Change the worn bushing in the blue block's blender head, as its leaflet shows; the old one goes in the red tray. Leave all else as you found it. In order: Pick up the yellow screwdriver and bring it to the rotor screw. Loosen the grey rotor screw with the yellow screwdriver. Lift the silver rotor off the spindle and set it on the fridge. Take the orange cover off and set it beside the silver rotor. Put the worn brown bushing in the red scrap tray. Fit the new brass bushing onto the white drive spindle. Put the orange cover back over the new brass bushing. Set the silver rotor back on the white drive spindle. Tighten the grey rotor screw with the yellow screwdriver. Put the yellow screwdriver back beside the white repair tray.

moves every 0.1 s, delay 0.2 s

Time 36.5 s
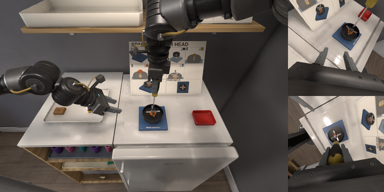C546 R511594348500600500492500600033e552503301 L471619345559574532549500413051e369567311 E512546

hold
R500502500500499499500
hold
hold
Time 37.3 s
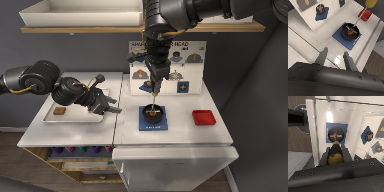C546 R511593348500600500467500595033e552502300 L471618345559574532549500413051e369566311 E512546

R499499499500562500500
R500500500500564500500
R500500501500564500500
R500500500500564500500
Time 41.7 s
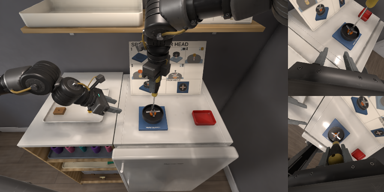C546 R511594348500600500535500594033e553503301 L471618345559574532549500413051e369566311 E512546

R501502500500459500500
R500502500500481500500
hold
R500502500
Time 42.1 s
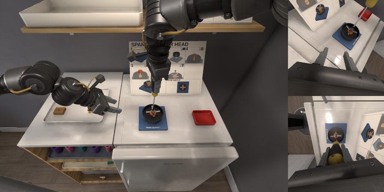C546 R511594348500600500469500595033e553503301 L471619345559574532549500413051e369567311 E512546

hold
R500500500
R500497500
R500495500500513500500
R500496500500537500500
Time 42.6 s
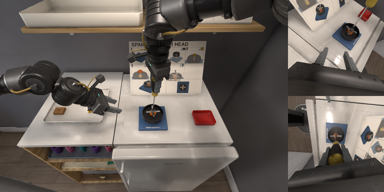C546 R511594348500600500467500594033e552503301 L471619345559574532549500413051e369567311 E512546

R500498499500556500500
R500500500500563500500
R501500500500564500500
R500500500500564500500
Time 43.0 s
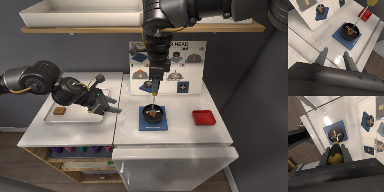C546 R511592348500600500530500595033e555506303 L471618345559574532549500413051e369567311 E512546

R500499500500565500500e502510506
R500499500500564500500e499504502
R500500500500565500500e499502501
R500500499500565500500e499501501
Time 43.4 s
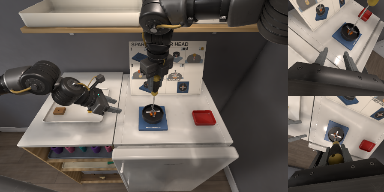C546 R511592348500600500593500538033e556510305 L471618345559574532549500413051e369567311 E512546

R501500500499565500500e499501501
R501500500500564500500e499498499
R501500500500564500500e500500500
R500499499500565500500e500500500
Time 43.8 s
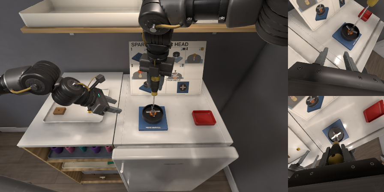C546 R511593348500600500588500452033e556511306 L471619345559574532549500413051e369567311 E512546

R500499499500565500500e500500500
R501499500500565500500e499498499
R501500500500565500500e500500500
R500500500500565500500e501501500
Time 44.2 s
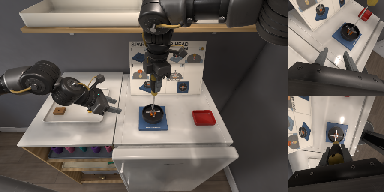C546 R511593348500600500518500402033e556510306 L471619345559574532549500413051e369567311 E512546

R500500499500564500500e500500500
R500499499500564500500e500499500
R500500499500565500500e501502501
R500501500500565500500e502503501
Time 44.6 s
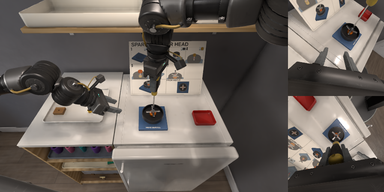C546 R511593348500600500436500423033e556510306 L471619345559574532549500413051e369567311 E512546

R501503500500552500500
R501504500500528500500
R500505499500496500500
R501503500500465500500e498492496
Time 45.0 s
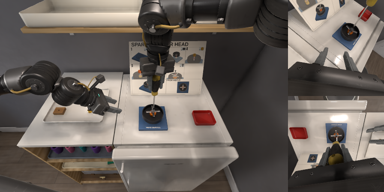C546 R511593348500600500402500482033e557512307 L471619345559574532549500413051e369567311 E512546

R501503500500445500500
R500502500500438500500
R500502500500437499500
R500502500500437499500
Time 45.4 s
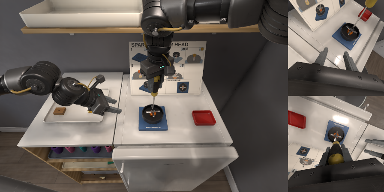C546 R511594348499600500429500430033e556509305 L471619345559574532549500413051e369567311 E512546

R500502500500436500500
R500502500500436500500
R500502500500436500500
R500502500500437499500e496497497
